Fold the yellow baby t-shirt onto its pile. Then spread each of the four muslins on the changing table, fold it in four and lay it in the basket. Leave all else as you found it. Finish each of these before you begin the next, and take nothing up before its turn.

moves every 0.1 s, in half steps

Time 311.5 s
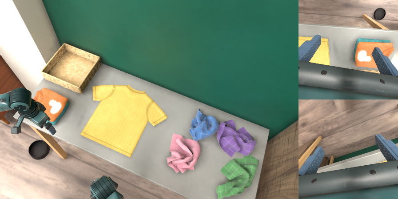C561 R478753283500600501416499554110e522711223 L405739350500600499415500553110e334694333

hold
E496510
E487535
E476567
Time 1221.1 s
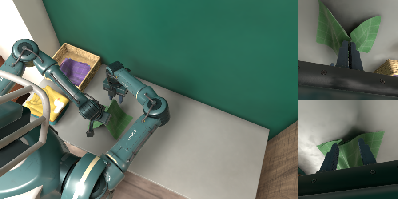C561 R475766397495599487593500462042e519691345 L462762369510596525407500538004e401681396

L500494500
L500498500
hold
hold
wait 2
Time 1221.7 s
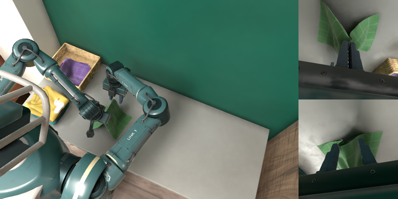C561 R475766397495599487593500462042e519691345 L462762369510596526407499538004e402680396

R494498502494500502503
R487494505487500505500
R487496505483500507500
R491498504482500508500
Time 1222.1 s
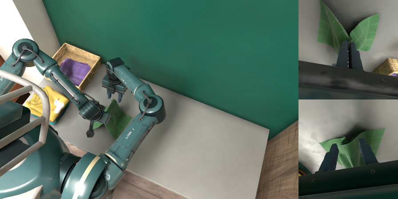C561 R473765398491597478593500462045e516692347 L462762369510596526407499538004e402680396

R496500500477500507500
R497502497473500509500
R498504494476500510500
R497504493482500508500
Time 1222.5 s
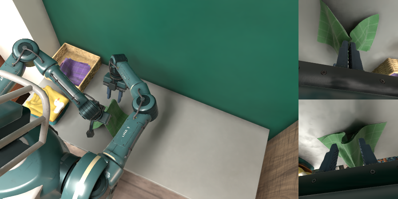C561 R473766397484591461593500463045e510697351 L462762369510596526407499538004e402680396

R496506491489500505500
R497508493
R497512493
R497514493
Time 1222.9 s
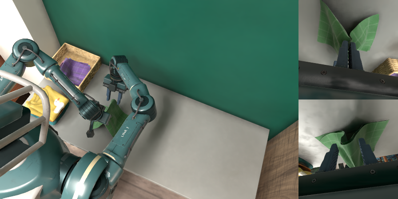C561 R472768395483589458593500463045e508699352 L462762369510596526407499538004e402680396

R497516493
R498516494
R500510496
hold
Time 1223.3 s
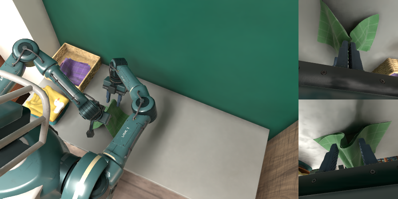C561 R472770394483589458593500463045e509700351 L462762369510596526407499538004e402680396

hold
hold
R500500500500500500488
hold
hold
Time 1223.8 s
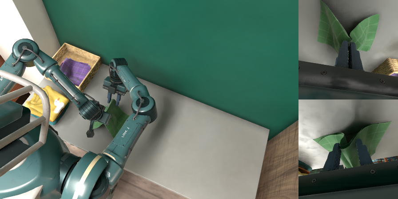C561 R472770394483589458593500463033e509700351 L462762369510596526407499538004e402680396

hold
R500502500500500500490
hold
hold
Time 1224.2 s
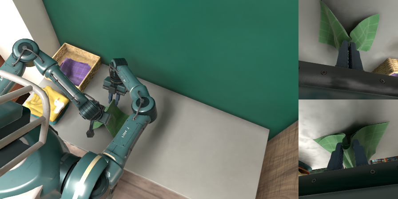C561 R472771394483589458593500463023e509700351 L462762369510596526407499538004e402680396

hold
R497500499500500500490
R497500499500500500490
R500500500
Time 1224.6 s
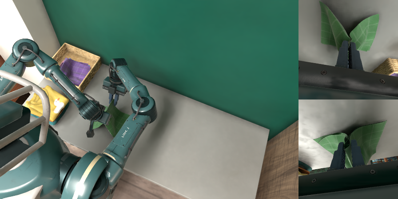C561 R471771394483589458593500463015e509700351 L462762369510596526407499538004e402680396

hold
R500500500500500500495
hold
hold
hold
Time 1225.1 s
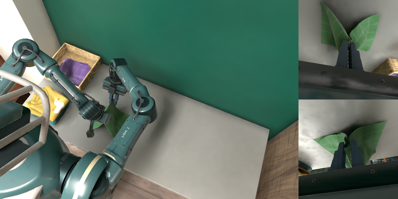C561 R471771394483589458593500463013e509700351 L462762369510596526407499538004e402680396

R500500500500500500494
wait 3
R500502500500500500494
hold
hold
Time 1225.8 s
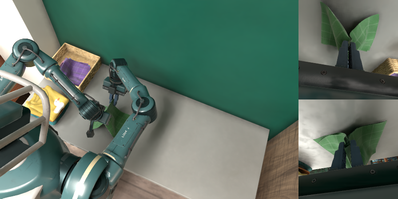C561 R471771394483589458593500463012e509701351 L462762369510596526407499538004e402680396

hold
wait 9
R503484503506500498500 L500490500496500500500
R504468505511500495500 L501482502494500500500
R503464507513500495500 L499480503493500503500
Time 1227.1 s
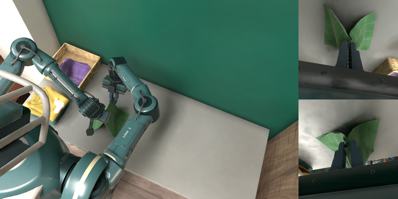C561 R472767395485592463593500463012e511698350 L462760369509597523407500538004e400679396

R502468506511500495500 L501482502493500503500
R503470507511500495500 L501484502494500502500
R502472506509500496500 L501486502494500502500
R502476504507500497500 L501486502
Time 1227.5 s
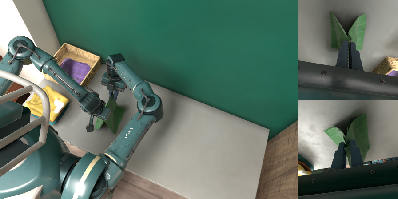C561 R472760396488595470593500462012e514692349 L463756370508598518407500538004e399679397

R502480504507500497500 L501488502496500502500
R502484504506500498500 L500492500
R502488504504500498500 L500494500498500501500
R501492502 L500496500498500501500
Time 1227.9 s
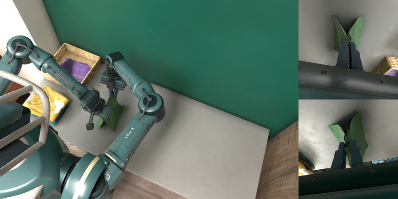C561 R473757397490596474593500462012e515689348 L463754370507598517407500538004e398678397

R501494502502500499500 L500496500
L500498500
hold
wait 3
R499502498
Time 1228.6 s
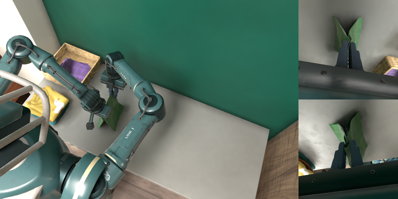C561 R473757397490596475593500462012e516689348 L463754370507598516407500538004e398678397

hold
hold
hold
R499476503504504498500 L495484504497504503500
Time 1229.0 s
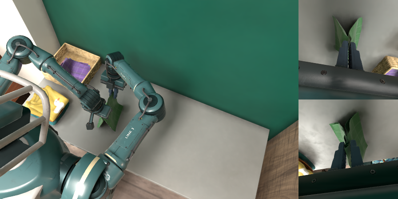C561 R473757397490596475593500462012e516689348 L462754370506599516408500538004e398678397

R498456505507508495500 L488468507493506505500
R499450507508508494500 L487462510493508503500
R499456507507508495500 L488466507493508503500
R499460507505506496500 L490472507493508505500
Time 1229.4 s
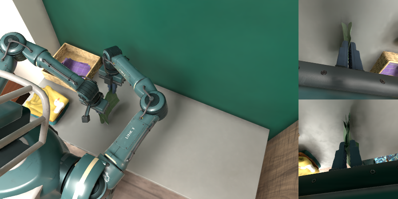C561 R472746398492598481590499456009e517683346 L460746372504599510410500544004e393676399

R498466505505506496500 L492476506495506504500
R499472503 L492480506496504502500
R499478503502504499500 L495484504496504502500e491488499
R499486503502504499500e497486499 L497490503
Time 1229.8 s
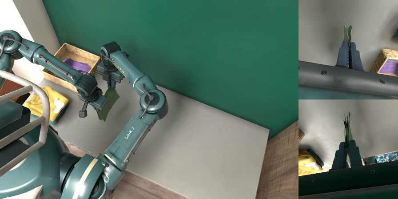C561 R472740399493598483588498453009e517679346 L458742373503600507412499547004e390674399

R501492502 L499494503
R500496500502500499500 L498496501
hold
hold
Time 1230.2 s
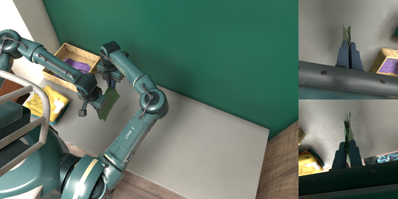C561 R472740399494599485588498453009e517678345 L458741373503600507412499547004e390673399

hold
hold
hold
R490486508503514501500 L478488516500514500500
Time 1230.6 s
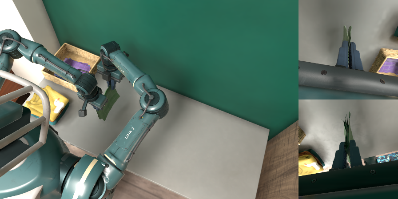C561 R472740399493599485588498452009e517678345 L458741373503600507412499548004e390673399

R480474515507528501500 L458474533502528499500
R474468520509532501500 L448468541504532498500
R474470520509530501500 L451470543504530498500
R476472521507530501500 L454472541504530500500
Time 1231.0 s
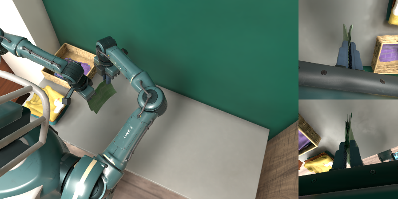C561 R466733403490599493574503433009e515674346 L447735382506599508426499567004e376671402

R476472521508532503500 L453472544506530500500
R474476522508530503500 L454474545506530500500
R473478522508530503500 L454476545507530501500e436492497
R473480524508530503500 L455482547507528501500
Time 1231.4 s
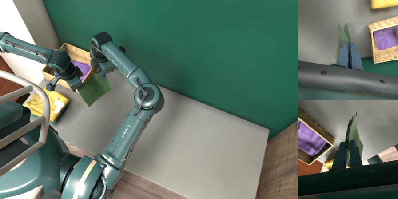C561 R461728408487599501556508418009e512671346 L437729392508599511443495582004e361671402

R473484524508530503500 L457484546507528501500
R471488525508528503500 L459488548508528503500
R471492525510528502500 L457492548508528503500
R470496526508528503500 L456496551508528503500
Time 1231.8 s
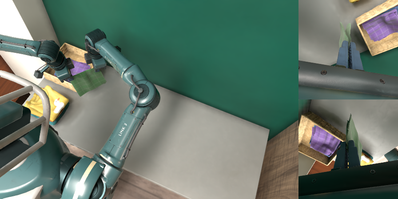C561 R455725413486598510537515408004e508669348 L427727402510598515461490592004e349672401

R466498527508528503500 L455496554510528502500
R460498530508530503500 L453498554510530504500
R457498531507532506500 L452498557509532507500e453506485
R455498532507532506500 L449498560509532507500e454506483
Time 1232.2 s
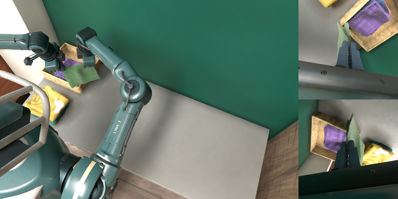C561 R446725420486597518514520403004e502668351 L417726414510598519484483597004e338675398

R456498534507532506500 L450498562511534506500e458508483
R452498535507532506500 L449498565512534508500
R452498535507532506500 L451498564510532509500
R454498535509530505500 L455498564510530509500
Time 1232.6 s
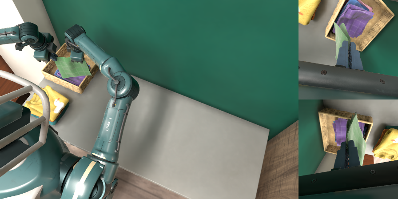C561 R436725428487596526490525404004e491668355 L406726428510597524509475596004e330677395

R456498536509528507500 L460498565513528510500
R461498536511524506500 L465498562515524509500
R467500536511522506500 L470500563514522507500
R474500535513520505500 L478500561514520507500
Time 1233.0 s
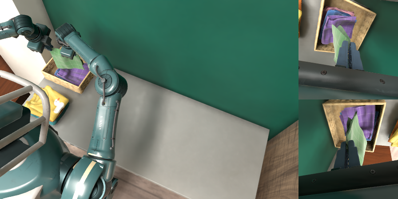C561 R428724435488593535471531409004e481669357 L399726442510595531528467590004e326679393

R478500535514516503500 L485498558514516507500
R486498534516512502500 L495498554515510505500
R497500534520508500500 L503500553516506502500e511498506
R507508543525504498500 L514508559522502500500e516496508
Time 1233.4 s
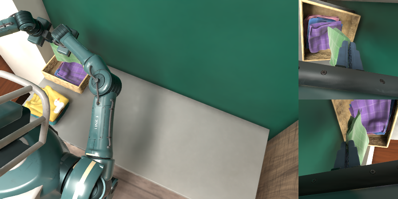C561 R425724443491587548463542417004e477670358 L398726454509591541536458584004e328680394

R516520554529502496500 L522516562530500498500e517504510
R520528557531502496500 L522528558533498497500
R520532552529502496500 L520532548531498496500
R515530535521502498500 L513530531521500498500
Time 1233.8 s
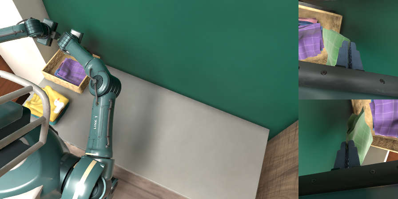C561 R430731455494575565464560428004e476674359 L402732466510579560534441573004e331682396

R508526518513500499500 L507524517513500499500
R504522509508500499500 L504522509510500498500
R503522507506500500500e506520504 L506522508508500499500
R502522510509500501500e516538506 L505524513507500497500
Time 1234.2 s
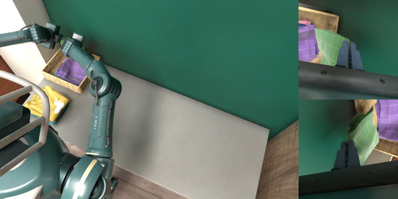C561 R430736457495571570464564432004e476677360 L403737468511575565534435568004e332685397

R505522517511500500500e524562505 L508522518509500496500
R509520522513500501500e521574509 L509522520509500496500
R512518523513502501500e514562503 L509518522511500495500
R508512514e505536502 L506512515
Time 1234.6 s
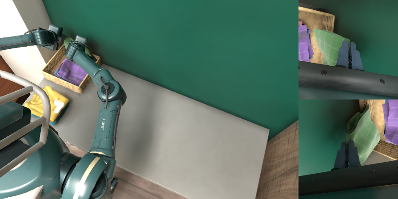C561 R432740461495565576463569438004e480691361 L405742473513570570532430564004e334688398

R502504506e500512500
hold
hold
hold
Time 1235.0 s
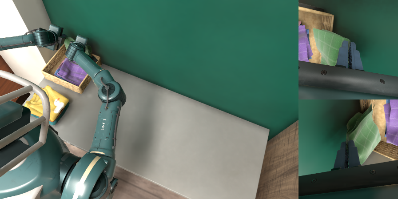C561 R432740462495565576463570438004e480692361 L405742473513570571532430563004e334688398

hold
hold
R494502485496500500500 L498500496496502502500
R489506474494500500500e511502500 L497500493492502501500
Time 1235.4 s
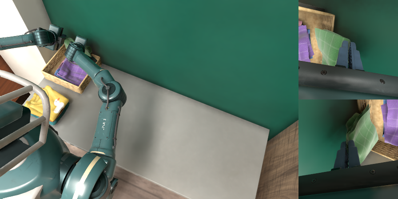C561 R432740460495566575463568437004e480692361 L405742472514571569533431565004e334688398

R490510476494500500500e512512497 L495500493494500500500
R493518483494498500500e506520500 L497504497496500500500
R498524496e500526500 L501508502
R502530506502500499500e496534500 L502514506500500500500
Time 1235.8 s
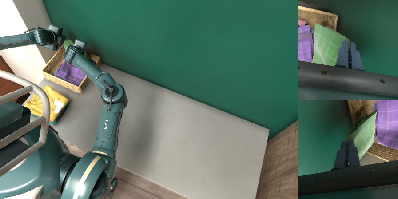C561 R431745457494568573463566435004e482696360 L405743472514573567533433567004e334688398

R504532509e493538499 L503516507502500499500
R503530507e494540496 L502516504
R498522496497500499500 L497512493497500499500
R493516483491500499500 L491508478492500501500
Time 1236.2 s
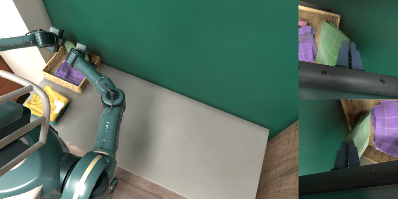C561 R431750458495569572464566434004e480703360 L405746471514574566532434567004e334689398

R488512471487500501500 L485506465487500501500
R485512465483500501500 L483506459483500501500
R487512464483500501500 L482508458484500503500
R486512467482500499500 L483510459484502503500
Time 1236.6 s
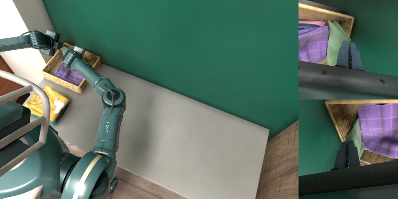C561 R428753450495577563464558427004e481703360 L401747462513581557533442574004e330688396

R488514466482500499500 L483514459482502503500
R486516467482498499500 L482518462482500503500
R486518467483498501500 L484522463483500501500
R487520469481500501500 L484524463483500501500
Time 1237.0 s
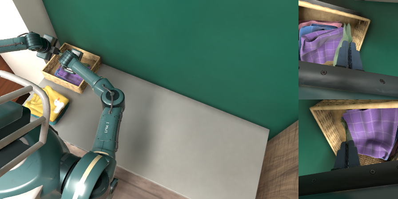C561 R425757443494585552464547419004e480703360 L397751454513588546534453581004e326689394

R488524471481500501500 L485526465484500503500
R488526472484500503500 L489528468484502503500e494500496
R489526474486498504500 L488530472484502503500e494498496
R491526478486498504500 L489528474486500502500
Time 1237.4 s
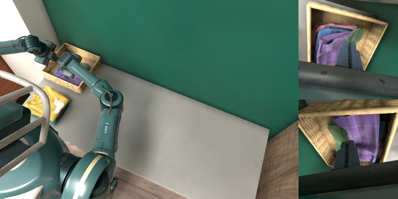C561 R422762437492590542464537414004e478706360 L395758447511593535536463586004e325689393

R492524482489498505500 L491530478488500503500
R492522482491500504500 L492528482490500502500
R496520484493500503500 L493526483491500504500
R495520487494498502500 L494524485493500503500
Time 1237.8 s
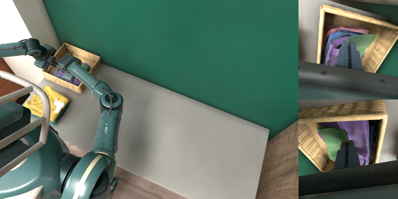C561 R421767434489593536464530412004e478709359 L393763443509595528536470588004e324691393

R495518489496500502500 L495524489
R496516491496500502500 L497522493496500502500
L498514494
L499504498
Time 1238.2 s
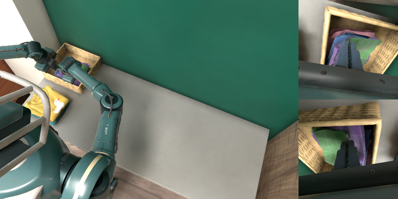C561 R420770432488593534464528411004e478710359 L392767441509596526537473589004e325692394

R500500500
hold
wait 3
R498504496 L499504498
R496510491498500501500 L498506494
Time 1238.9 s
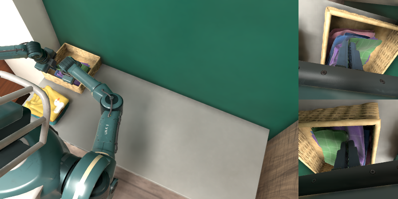C561 R420770432488593534464528411004e478710359 L392767441509596526537473589004e325692393

R497512488 L497508493498500501500
R497510488498500501500 L497508493
R498506494498500501500 L498506494498500501500
R499504498
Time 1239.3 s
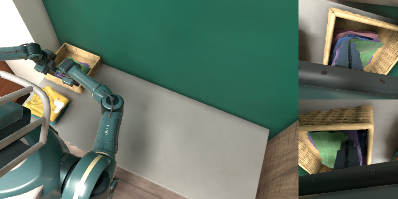C561 R419772430488594533464526411004e478712359 L392769440508596525537474589004e324693393

hold
hold
hold
R500500500500500500505 L502500499500500500505
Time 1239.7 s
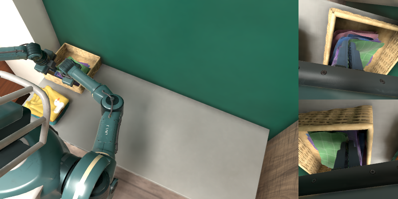C561 R419772430488594533464526411004e478712358 L392769440508596525536474589004e324693393

R500500500498500501509 L502502499498500501508
L500502500
R499500498496500502500 L498500501498500501503
R499500498496498502500 L500500500496500502500
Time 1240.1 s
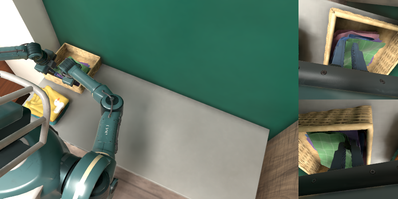C561 R419772429487594531464524410013e478712359 L392769440507597523537475590015e325693393

R498500496496498502503 L499500498494500502500
R497500493493500503500 L498500494493500503500
R496498491491500504500 L496498491491500504500
R495498489492498506500 L496498491491500504500
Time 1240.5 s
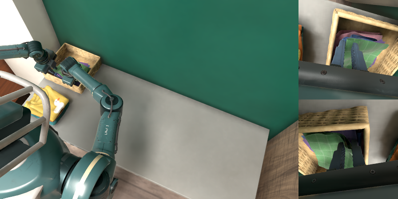C561 R419772428484595526464519409016e477712359 L391769438505598518537482591015e326693394

R495498489490498507500 L496496491489500505500
R497492493492498506500 L499494492491500504500
R498486496493498503500 L498490496493500503503
R500478500494500502500 L497482499494500502500
